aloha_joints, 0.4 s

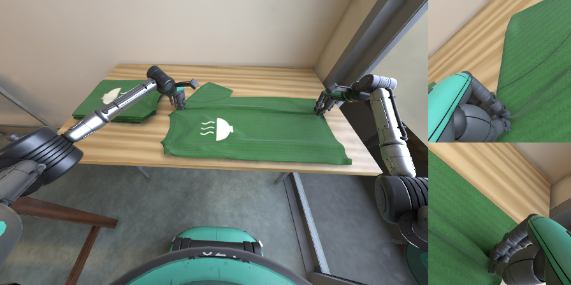R joints 48 34 -7 63 37 -67 -11, 652 -435 817, -1 -1 -100, 100 1 -1, 0, tips 15 38 125, 22 53 126, 4 52 126, -13 47 122, -28 49 109. L joints 65 34 -59 78 38 -64 41, 662 184 817, 0 1 -100, -100 -1 0, 0, tips 15 -39 125, 21 -52 126, 4 -49 126, -12 -47 121, -28 -49 109. Torso joints 220. Base. Head 3 46. Camera 144 4 1260, 58 4 -81, 5 -100 -1
[1.137, 0.598, -1.037, 1.360, 0.659, -1.120, 0.713, 0.00, 0.015, -0.039, 0.125, 0.021, -0.052, 0.126, 0.004, -0.049, 0.126, -0.012, -0.047, 0.121, -0.028, -0.049, 0.109, 0.835, 0.587, -0.118, 1.102, 0.648, -1.163, -0.185, 0.00, 0.015, 0.038, 0.125, 0.022, 0.053, 0.126, 0.004, 0.052, 0.126, -0.013, 0.047, 0.122, -0.028, 0.049, 0.109, 0.220, 0.000, 0.000, 0.000, 0.051, 0.798]

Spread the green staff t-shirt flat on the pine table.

[1.148, 0.616, -1.023, 1.403, 0.673, -1.160, 0.716, 0.00, 0.022, -0.082, 0.099, 0.018, -0.025, 0.112, 0.005, -0.035, 0.118, -0.012, -0.047, 0.121, -0.028, -0.049, 0.109, 0.831, 0.604, -0.108, 1.148, 0.653, -1.206, -0.170, 0.00, 0.022, 0.084, 0.098, 0.019, 0.028, 0.113, 0.005, 0.038, 0.119, -0.013, 0.048, 0.122, -0.028, 0.048, 0.109, 0.220, 0.000, 0.000, 0.000, 0.050, 0.798]
